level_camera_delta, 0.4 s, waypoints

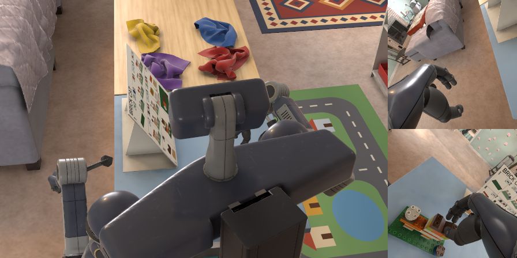R 121 1209 1259, 0 100 0, -99 0 -13, 14, tips 15 33 124, 24 61 125, 6 62 125, -10 40 66, -21 39 59. L -356 1174 1037, 0 100 0, 50 -1 -86, 43, tips 15 -18 124, 24 -76 125, 6 -75 125, -10 -41 66, -21 -39 60. Base. Camera 2138, -1 66 75, 100 1 0

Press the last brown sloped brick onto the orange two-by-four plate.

R500500500500500500486t499503499i500498500m500498500r500501500l500500501 L500500500501500500501t499501500i500500500r500500499l500500500 B500500500
